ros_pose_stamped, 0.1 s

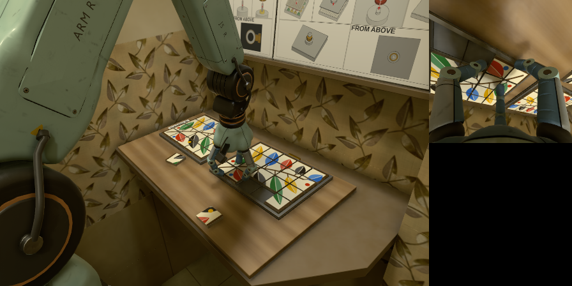R 447 29 851, 11 8 -99, 29 95 11, 56, tips 0 -36 147, 31 18 147, -31 18 146. Base. Camera -68 -288 1294, 70 50 -51, 54 -84 -9
pose: {position: {x: 0.4473, y: 0.0290, z: 0.8512}, orientation: {x: 0.151, y: 0.986, z: 0.049, w: 0.049}}
gripper: {position: 0.0561}
thumb: {thumb_x: 0.0000, thumb_y: -0.0363, thumb_z: 0.1466}
index: {index_x: 0.0314, index_y: 0.0178, index_z: 0.1466}
middle: {middle_x: -0.0311, middle_y: 0.0177, middle_z: 0.1463}
base: {forward: 0.0000, left: 0.0000, turn_left: 0.000}

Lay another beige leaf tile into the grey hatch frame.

pose: {position: {x: 0.4317, y: 0.0278, z: 0.8615}, orientation: {x: 0.067, y: 0.996, z: 0.040, w: 0.047}}
gripper: {position: 0.0560}
thumb: {thumb_x: 0.0000, thumb_y: -0.0362, thumb_z: 0.1468}
index: {index_x: 0.0311, index_y: 0.0182, index_z: 0.1471}
middle: {middle_x: -0.0314, middle_y: 0.0176, middle_z: 0.1463}
base: {forward: -0.0001, left: 0.0000, turn_left: 0.000}
